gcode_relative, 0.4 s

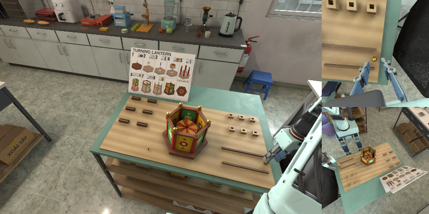R 437 -241 73, 0 1 -100, 35 -94 -1, 39. Base. Camera -1 155 720, 68 17 -71, 25 -97 0

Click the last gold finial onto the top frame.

G91 G1 X4.1 Y4.0 Z-14.1 A0.0 B0.0 C0.0 S38.7
